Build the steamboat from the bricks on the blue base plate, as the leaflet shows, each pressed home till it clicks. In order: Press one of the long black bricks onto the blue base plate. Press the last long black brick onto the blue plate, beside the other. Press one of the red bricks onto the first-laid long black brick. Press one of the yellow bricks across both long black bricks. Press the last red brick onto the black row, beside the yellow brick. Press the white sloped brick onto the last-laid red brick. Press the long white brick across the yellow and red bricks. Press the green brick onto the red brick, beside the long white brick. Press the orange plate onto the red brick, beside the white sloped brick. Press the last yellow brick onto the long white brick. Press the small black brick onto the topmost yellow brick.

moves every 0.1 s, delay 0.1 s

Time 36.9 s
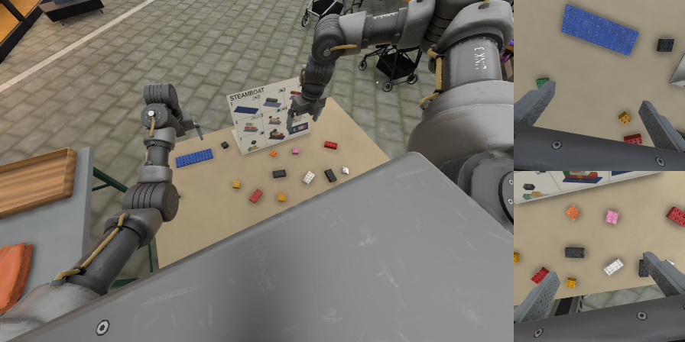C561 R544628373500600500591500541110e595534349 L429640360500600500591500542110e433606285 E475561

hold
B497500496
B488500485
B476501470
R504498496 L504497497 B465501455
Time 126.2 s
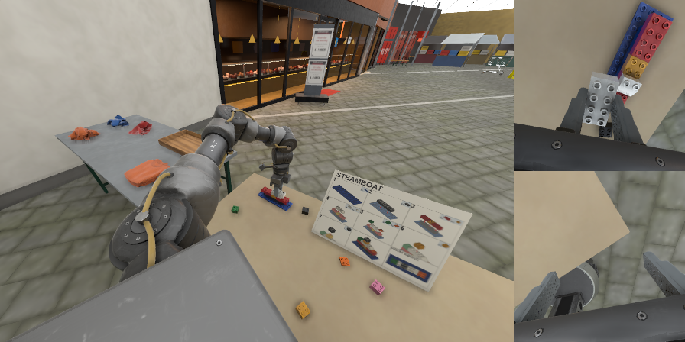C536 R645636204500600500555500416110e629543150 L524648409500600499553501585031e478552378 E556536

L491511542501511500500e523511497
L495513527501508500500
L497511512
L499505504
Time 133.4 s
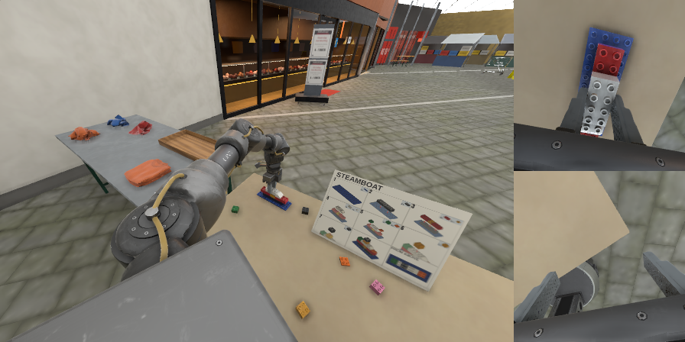C536 R645636204500600500555500416110e629543150 L520660422500600500563500578031e487562377 E556536

L500500500
L500498500
hold
L499498500501500501500
L499501500
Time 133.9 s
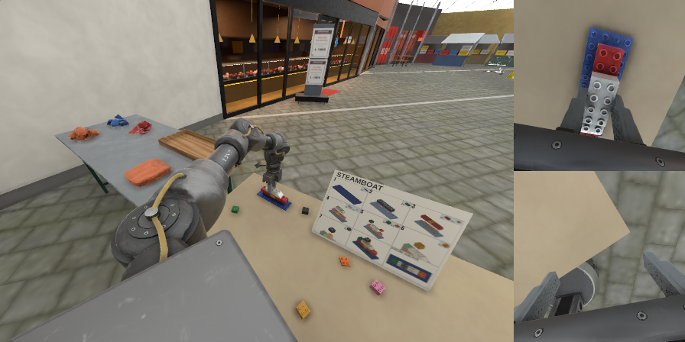C536 R645636204500600500555500416110e629543150 L520660422500600500563500578031e486561377 E556536

L500503500
hold
hold
L500506500
L500509500
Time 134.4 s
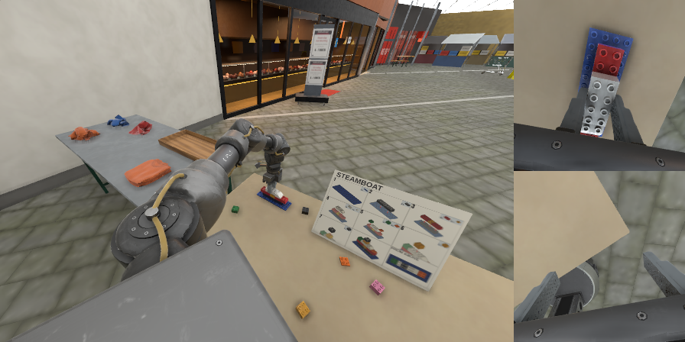C536 R645636204500600500555500416110e629543150 L520660423500600500563500578031e487562377 E556536

L500511500
L500514500
hold
hold
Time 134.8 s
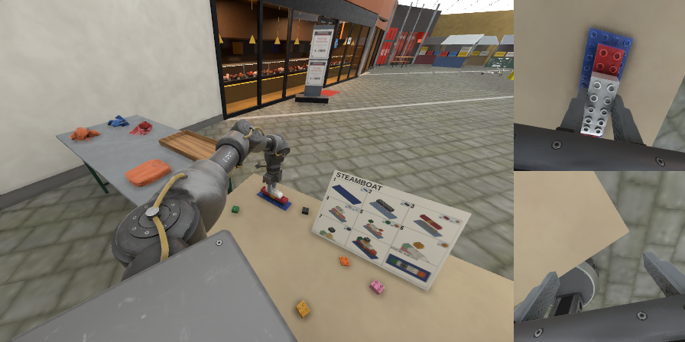C536 R645636204500600500555500416110e629543151 L520661423500600501563499578031e488563378 E556536

hold
L500505500
L500501500499500500510
L500500500
hold
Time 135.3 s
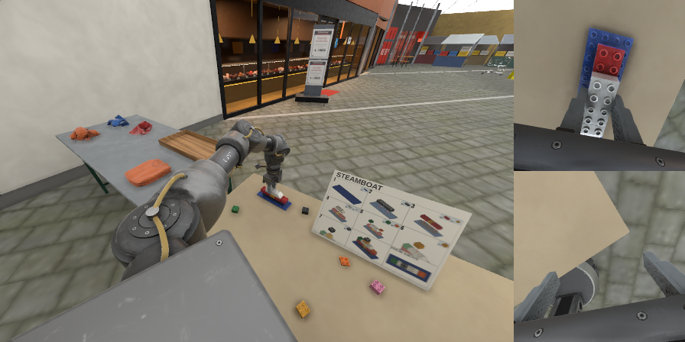C536 R645636204500600500555500416110e629543150 L520661422499600501563500578036e487562377 E556536

hold
L500497499500500500511
L500490499
L498482499
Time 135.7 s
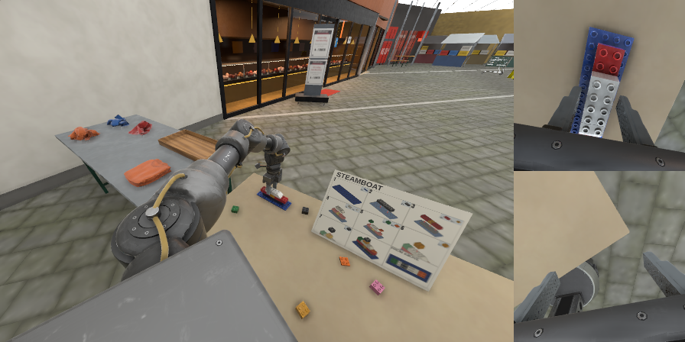C536 R645636204500600500555500416110e629543150 L520660422499600500563500578052e487561377 E556536

L487475495500497500500
L475474489500493500500
L461483482500489500500
L453494478500488500500e435497503
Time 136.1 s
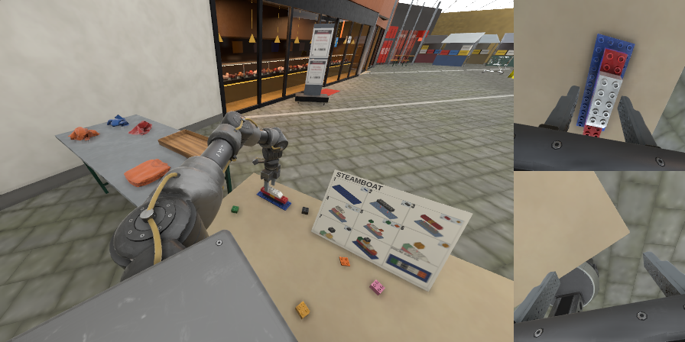C536 R645636204500600500555500416110e629543150 L513652420499600500558500582052e473554379 E556536

L448502477500488500500
L448505478499488500500
L449508477499488500500
L450509476499488500500
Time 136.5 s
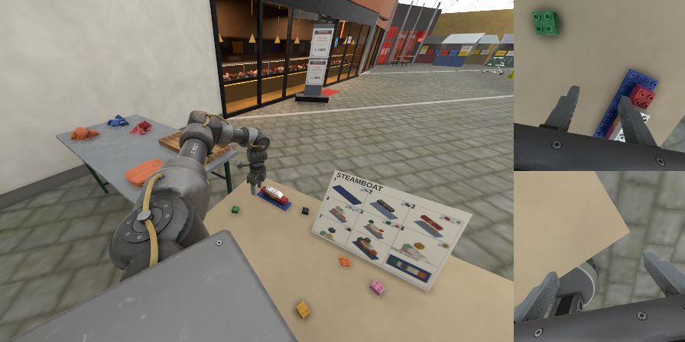C536 R645636204500600500555500416110e629543150 L494653411499600500544500590052e449556377 E556536

L451512477500488500500
L454515479500489500500
L465517485500491500500
L477517490499493500500
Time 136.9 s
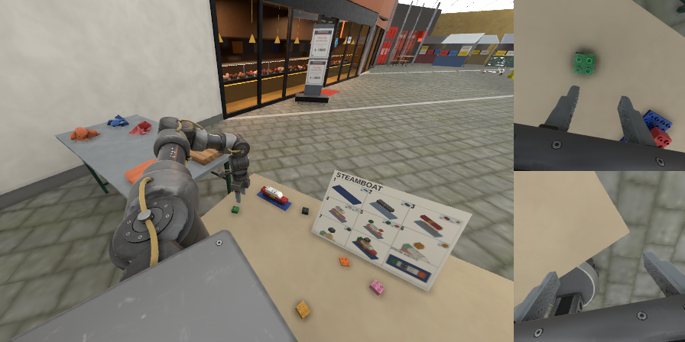C536 R645636204500600500555500416110e629543150 L476657403500600500530500595052e431559372 E556536

L490511495
L497505498
hold
hold
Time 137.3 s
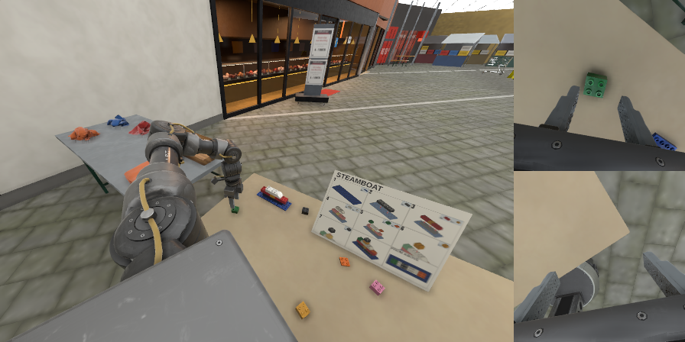C536 R645636204500600500555500416110e629543150 L472661401500600500525501597052e430560371 E556536

hold
L499506498
L499513496501499500500
L498520495
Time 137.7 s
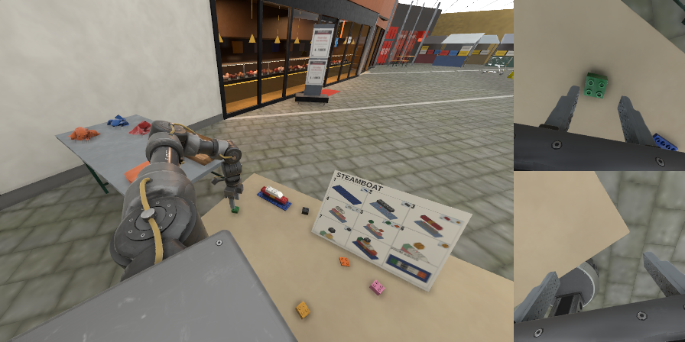C536 R645636204500600500555500416110e629543150 L472663400500600500525500597052e430560371 E556536

L499524496
L499522498
L500517499
L500509500
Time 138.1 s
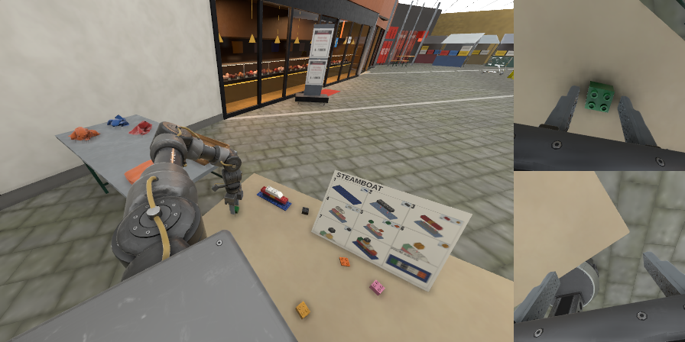C536 R645636204500600500555500416110e629543150 L471672399499600500525500597052e433562372 E556536

hold
hold
L500499500500500500470
hold
hold
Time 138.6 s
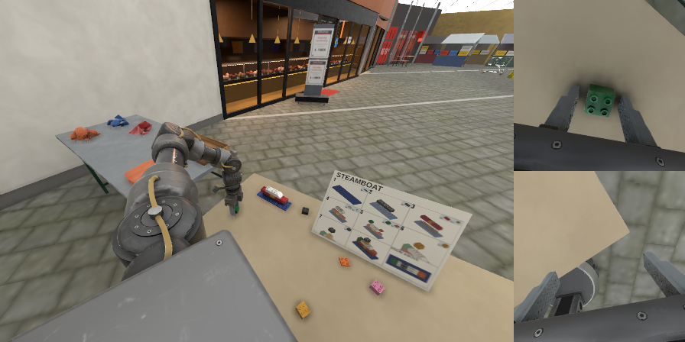C536 R645636204500600500555500416110e629543150 L471672399500600500525500597051e433562373 E556536

hold
hold
hold
L500498500
L501491500
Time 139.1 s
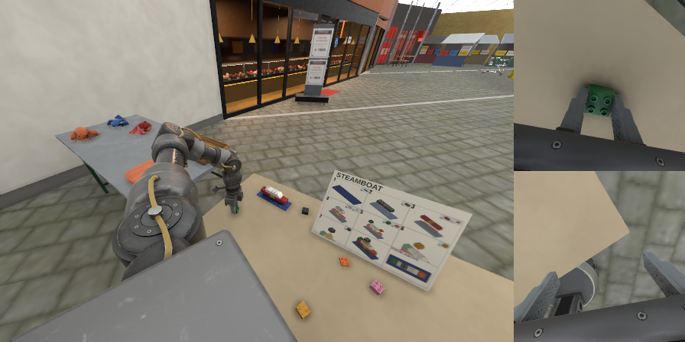C536 R645636204500600500555500416110e629543150 L471672399500600500525500597031e433562373 E556536

L503482501500502500500
L511472508500505500500
L520467516500509500500
L530469524500511500500
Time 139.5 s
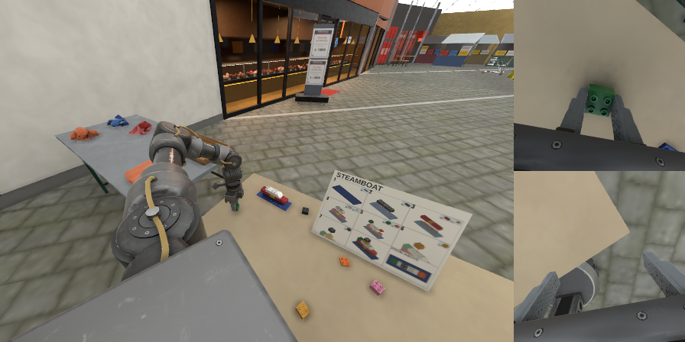C536 R645636204500600500555500416110e629543150 L474665401500600501529500596031e433560373 E556536

L536474529500512500500
L540480531500512500500
L542483532500512500500
L542485533500512500500
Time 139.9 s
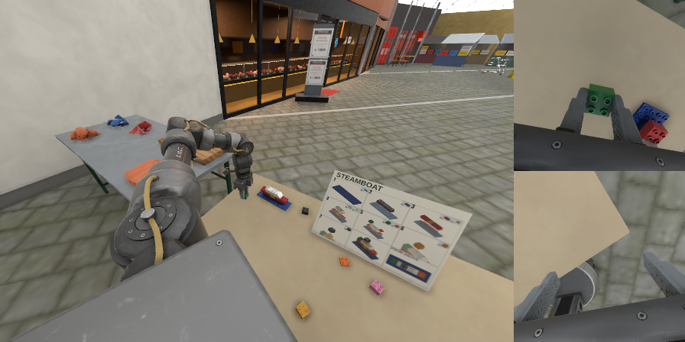C536 R645636204500600500555500416110e629543150 L488655412500600500543500590031e448558377 E556536

L542487533500512500500
L541490532500512500500
L538494531501511501500
L529501524501508500500
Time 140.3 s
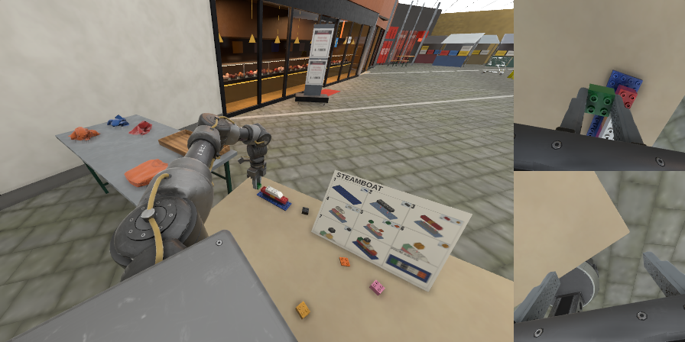C536 R645636204500600500555500416110e629543150 L504650424500600499557501582031e473558379 E556536

L518508515501505500500
L506508506
L502504502
hold
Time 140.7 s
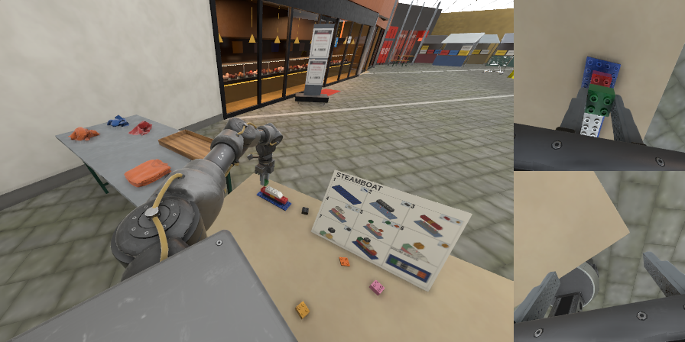C536 R645636204500600500555500416110e629543150 L510652430500600500562500578031e483561378 E556536

hold
hold
L499503501501500500500
L498507502
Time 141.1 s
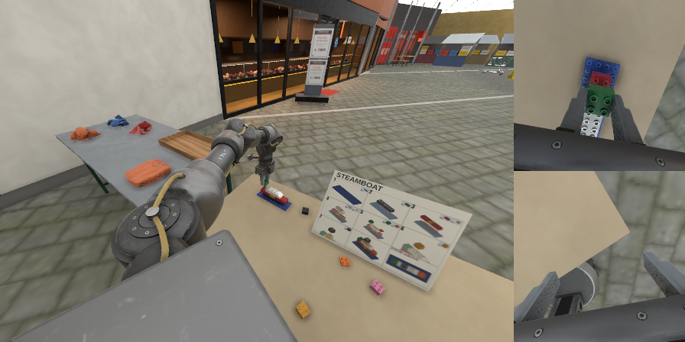C536 R645636204500600500555500416110e629543150 L510653430500600500562500578031e483562378 E556536

L497513502501500500500
L499515501
L500515500
L502511499
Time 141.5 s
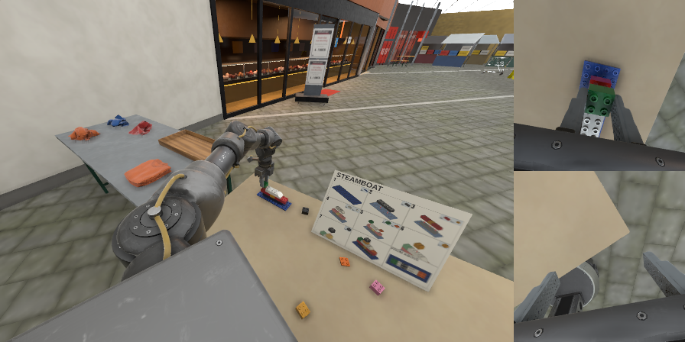C536 R645636204500600500555500416110e629543150 L510657430500600501562499578031e484565377 E556536

L501508499
L500506499
hold
hold
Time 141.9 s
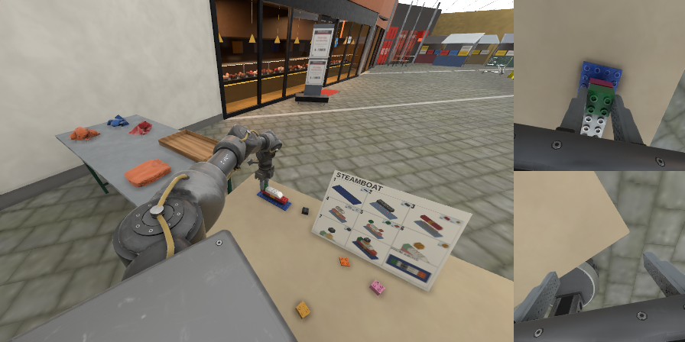C536 R645636204500600500555500416110e629543150 L510660430500600501562499578031e484567377 E556536

hold
L500505500
L500508500499500501500
L500511500
L500511500
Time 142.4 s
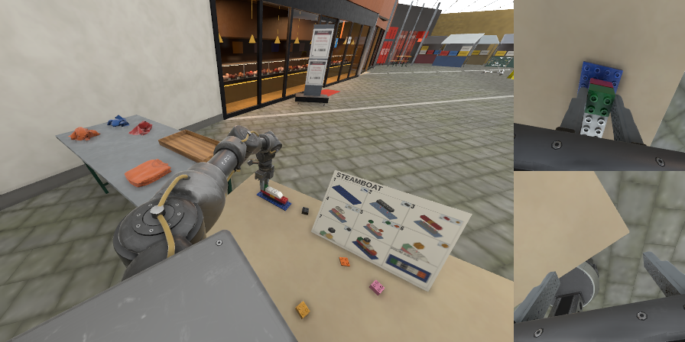C536 R645636204500600500555500416110e629543151 L510661430500600501562499578031e487568377 E556536

L500511500
hold
hold
L499506500
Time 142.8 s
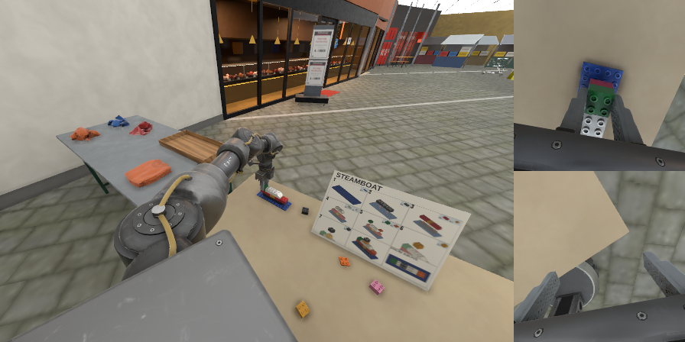C536 R645637204500600500555500416110e629543151 L510661431500600501562499578031e488569377 E556536

L499501500499500500510
L499500500
hold
hold
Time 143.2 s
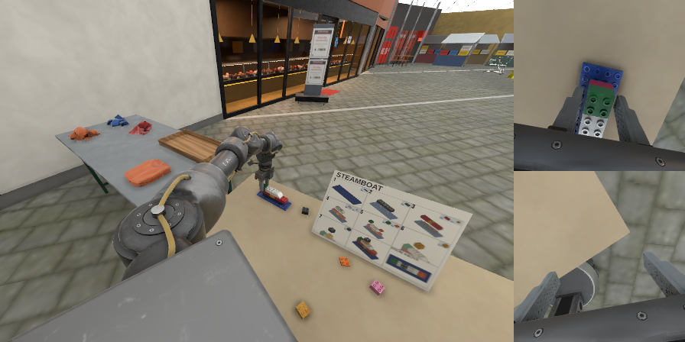C537 R645636204500600500555500416110e629543150 L510661430500600500562500578041e486568376 E556536

L501496499500500500511
L501489499
L502480498500501500500
L507475486500504500500
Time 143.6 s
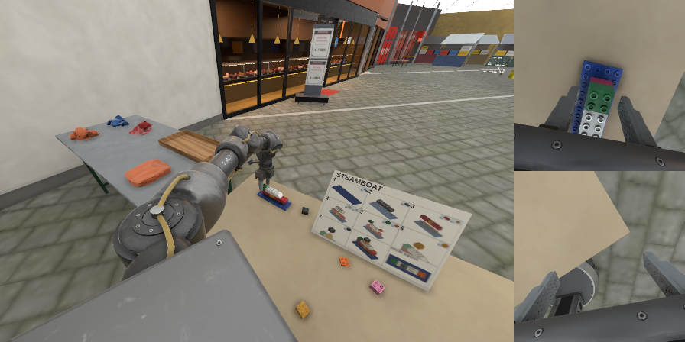C536 R645636204500600500555500416110e629543150 L510658430500600500562500578052e485565377 E556536

L514475472500508500500
L521484458500512500500
L525494451500513500500
L528503448500514500500
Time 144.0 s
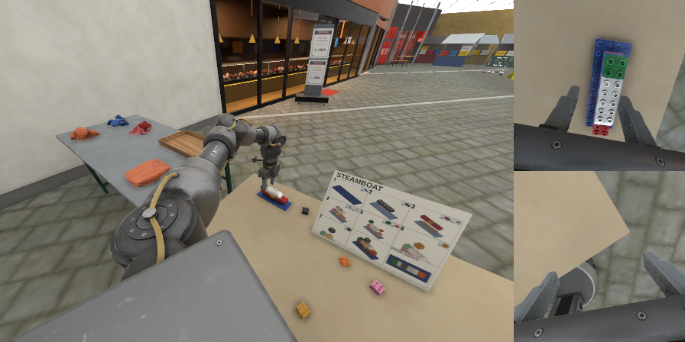C536 R645636204500600500555500416110e629543151 L517651416500600501572500569052e475557379 E556536

L529507448499514500500
L528508448499513500500
L528506448499513500500
L529503448500513500500
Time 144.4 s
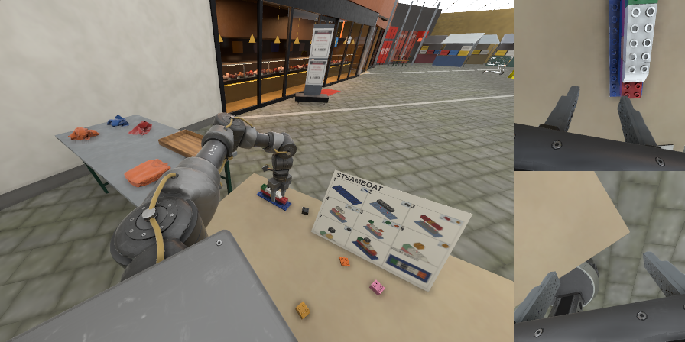C536 R645636204500600500555500416110e629543150 L528654396500600501584500555052e476557379 E556536

L531501449500514500500
L533497452499513500500
L535493453499513500500e532494495
L538492456499514500500e537493493
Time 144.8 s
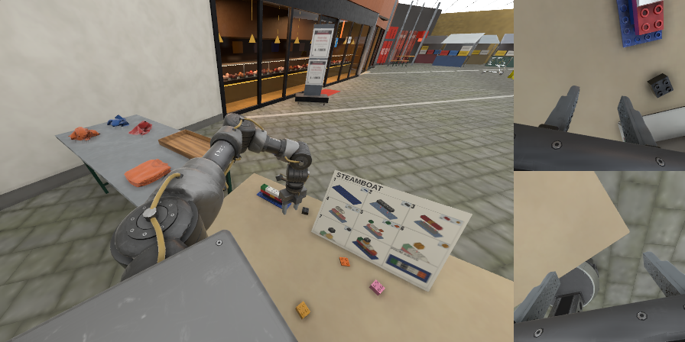C536 R645636204500600500555500416110e629543150 L541653377500600501592500539052e486557377 E556536

L540495457500514500500e542494490
L542499458499513500500e545500486
L543502459499513500500
L543504461500513500500
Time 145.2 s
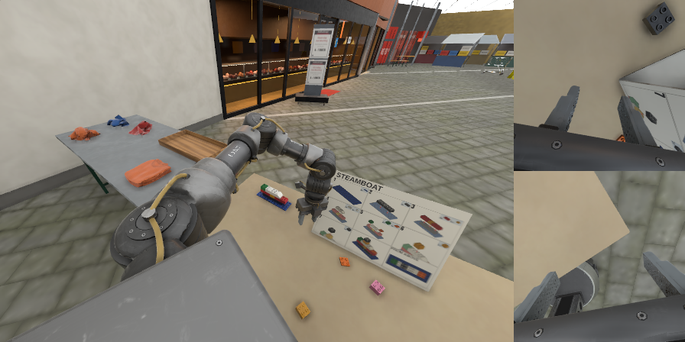C536 R645636204500600500555500416110e629543150 L556652361499600500598501522052e503556372 E556536

L544505461500514500500
L543507460500514500500
L543508460499513499500
L542511462500513499500
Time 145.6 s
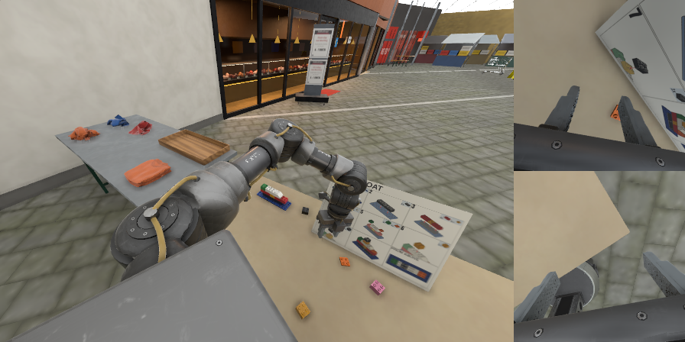C536 R645636204500600500555500416110e629543150 L573654345499600500600501504052e522558362 E556536

L540513465500512499500
L530517473500511500500
L519517482500508500500
L509511492
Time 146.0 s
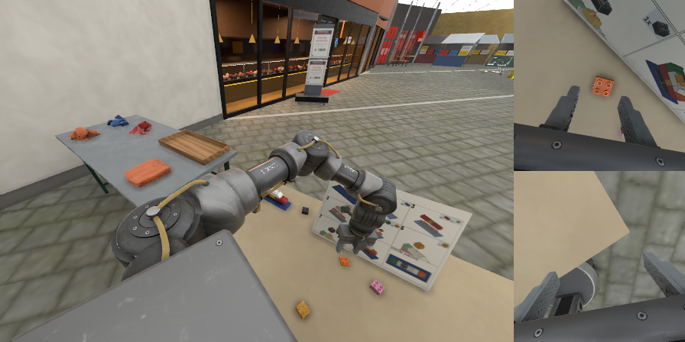C536 R645636204500600500555500416110e629543151 L585660335499600500599501489052e534562351 E556536

L503504497
hold
hold
L500500500
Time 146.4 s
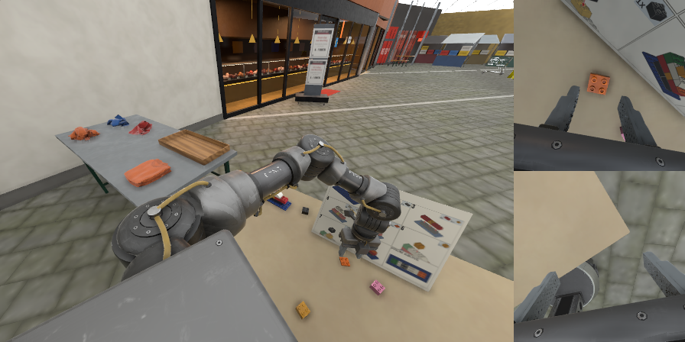C536 R645636204500600500555500416110e629543150 L586661333500600500599500488052e535563350 E556536

L500504500
L499510501
L498518501500499500500
L498525501
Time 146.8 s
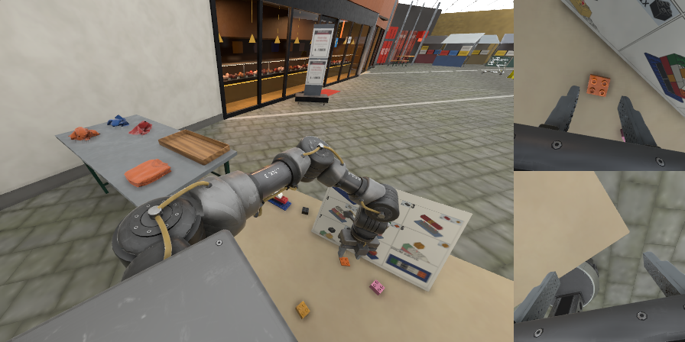C536 R645636204500600500555500416110e629543150 L586665334500600500599500488052e535565350 E556536

L499526500
L499521500
L500513500
hold
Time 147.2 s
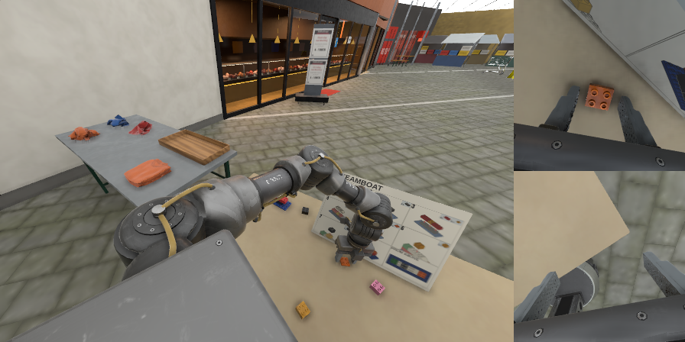C536 R645636204500600500555500416110e629543150 L586673334500600500599500489052e536571348 E556536

hold
hold
L500500500500500500470
hold
hold
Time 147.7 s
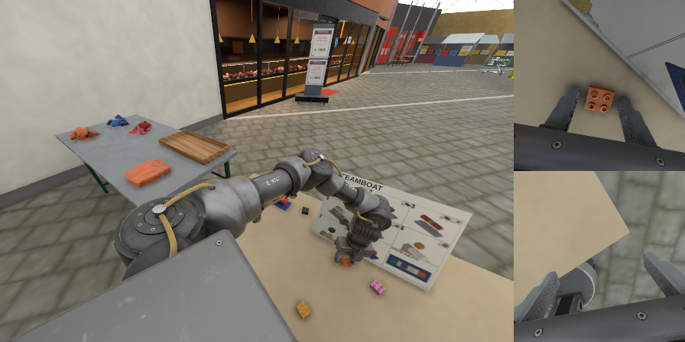C536 R645636204500600500555500416110e629543150 L586673334500600500599500489044e536571348 E556536

hold
hold
hold
L500494500500499500500
L499483501500498500500
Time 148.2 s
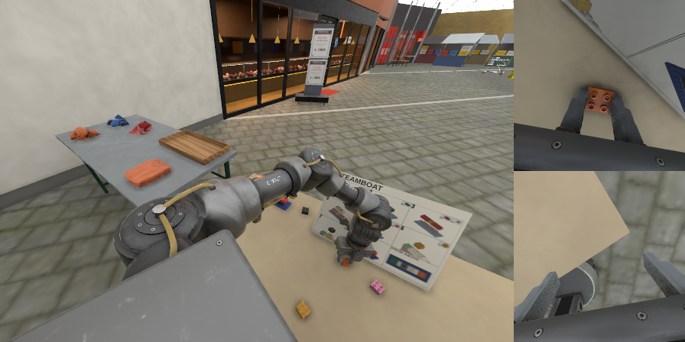C536 R645636204500600500555500416110e629543150 L586673334500600500599500489031e536571348 E556536

L494471507500494500500
L485462516500489500500
L474462527499484500500
L466468535499483500500
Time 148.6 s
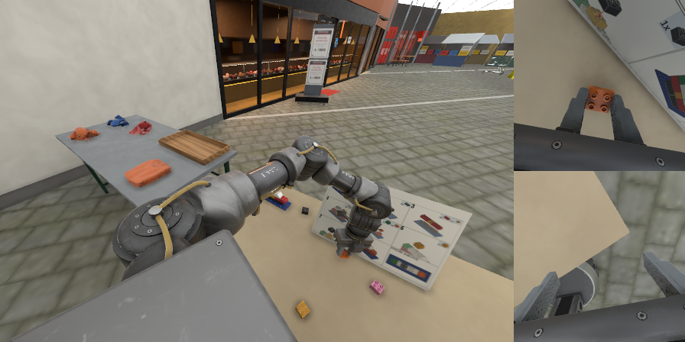C536 R645636204500600500555500416110e629543151 L581660339500600500600500502031e529563356 E556536

L461477541500482501500
L459483543500483501500
L459487545500482500500
L458489545500483500500
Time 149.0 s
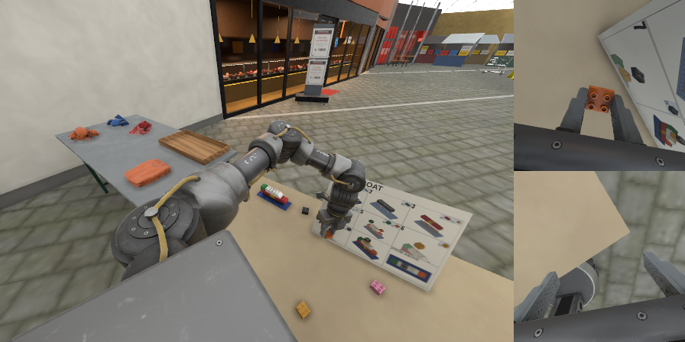C536 R645636204500600500555500416110e629543150 L565652356500600500597500526031e512558368 E556536

L459491545500483500500
L460494546500483500500
L462498549500482500500e461495513
L467500552500482501500e470497510
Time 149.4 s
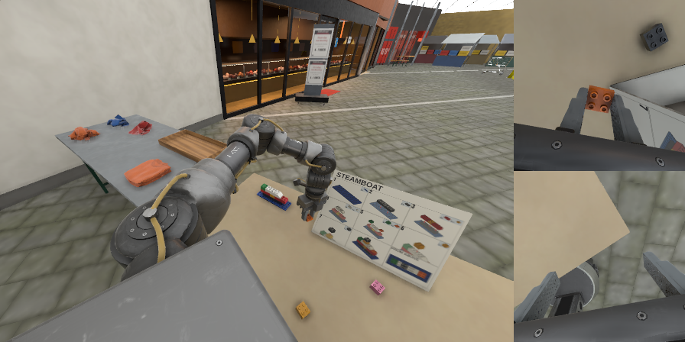C536 R645636204500600500555500416110e629543150 L550650374500600500588500547031e495557375 E556536

L472500554500483501500
L475499556500483500500
L479497558501483500500
L479499558501483500500
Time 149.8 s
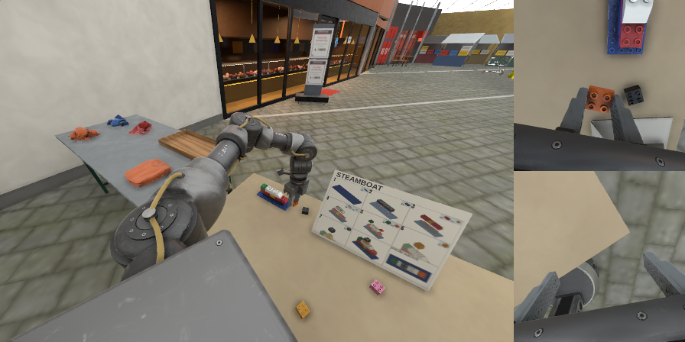C536 R645636204500600500555500416110e629543150 L540650395500600499575501567031e487556377 E556536

L483504548501485500500
L489511533501489500500
L495514517501494500500
L498509506
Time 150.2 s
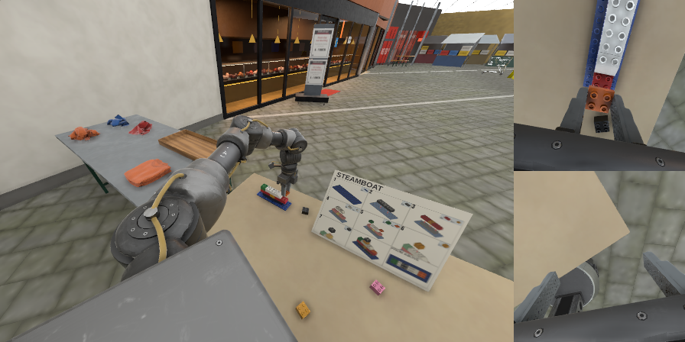C536 R645636204500600500555500416110e629543150 L535653409500600500563500577031e490560376 E556536

L500503501500499500500
L500500500
hold
hold
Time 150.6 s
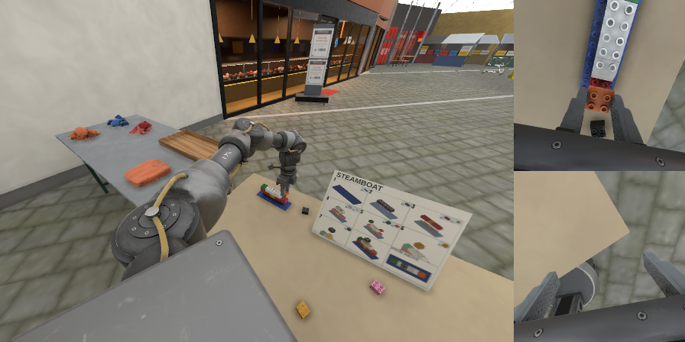C536 R645636204500600500555500416110e629543150 L535654410500600500562500578031e490560376 E556536

L501503499
L501507499501501501500
L500512499
L500515500
L499514501
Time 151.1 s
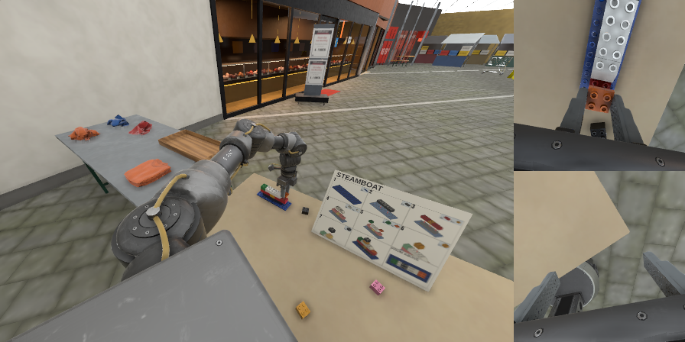C536 R645636204500600500555500416110e629543150 L535657410499600501563500578031e492563376 E556536

L499511501
L499508501
L499506500
L500504500
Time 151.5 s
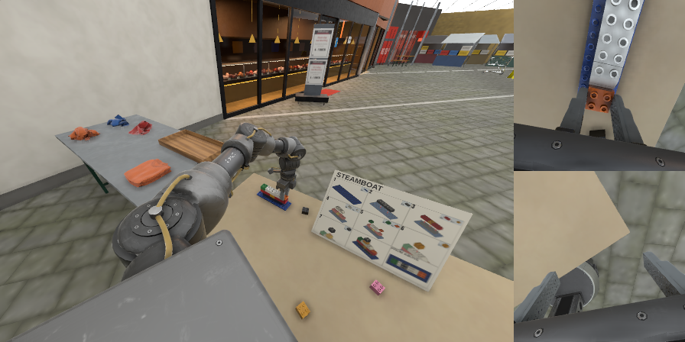C536 R645636204500600500555500416110e629543150 L535661410499600500563500578031e492565375 E556536

hold
hold
L500505500499500499500
L500508500
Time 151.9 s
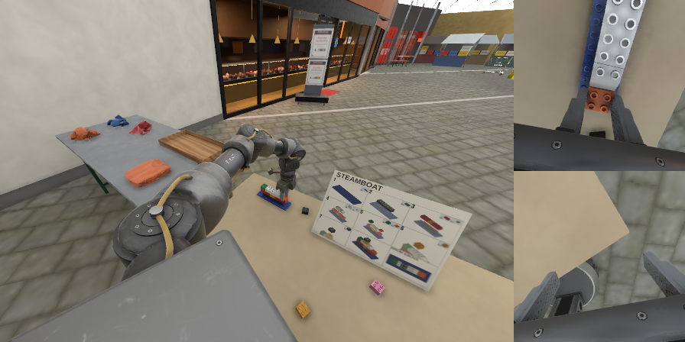C536 R645636204500600500555500416110e629543150 L535661410499600501563500578031e492565376 E556536

L500510500
L500511500
hold
L500511500
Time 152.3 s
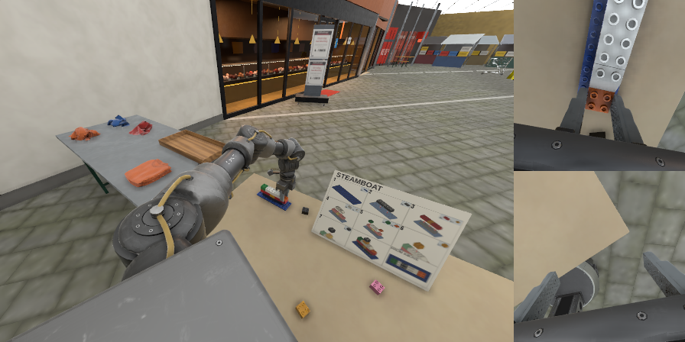C536 R645636204500600500555500416110e630543151 L535662411500600500563500578031e493566376 E556536

hold
hold
L500505500
L500501500499500500510
L500500500499501500509
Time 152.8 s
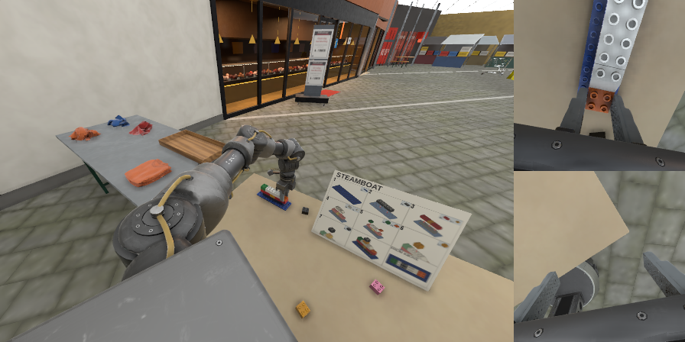C536 R645636204500600500555500416110e629543151 L535662410500600500563500578032e492566376 E556536

hold
L500498499500500500500
L500496499500500500511
L500489499
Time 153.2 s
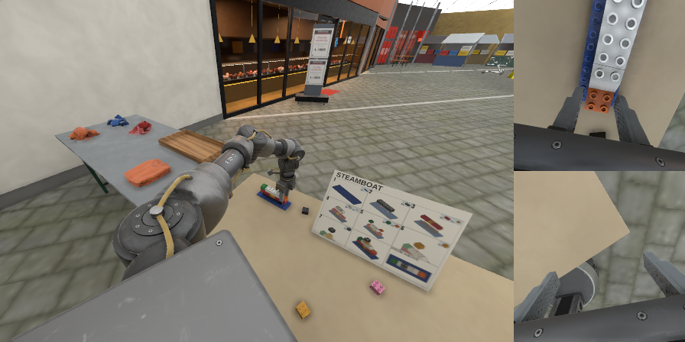C536 R645636204500600500555500416110e629543150 L535662410500600500563500578041e492565376 E556536

L500481498500501500500
L500474485500508500500
L499473468500517500500
L500481452500525500500
